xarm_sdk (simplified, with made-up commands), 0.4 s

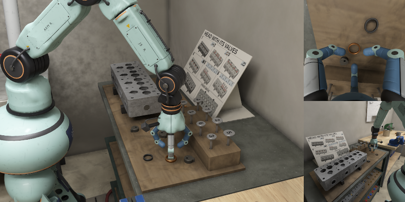R 412 -290 49, -1 1 -100, 32 95 0, 47, tips 0 -31 133, 27 16 133, -27 16 133. Base. Camera 147 -1128 681, 21 86 -45, 97 -26 -4
arm.set_servo_cartesian([412.1, -290.3, 49.3, 179.7, -0.7, 161.3])
arm.set_gripper_position(281)
arm.move_thumb(0.0, -31.4, 132.6)
arm.move_index(27.1, 16.0, 132.8)
arm.move_middle(-27.2, 15.7, 132.8)
base.move(0.0, 0.0, 0.0)

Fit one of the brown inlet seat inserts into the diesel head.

arm.set_servo_cartesian([412.2, -289.9, 39.2, 179.7, -0.4, 161.3])
arm.set_gripper_position(282)
arm.move_thumb(0.0, -31.5, 132.6)
arm.move_index(27.4, 16.1, 132.9)
arm.move_middle(-27.4, 15.8, 133.0)
base.move(-0.2, 0.0, 0.0)
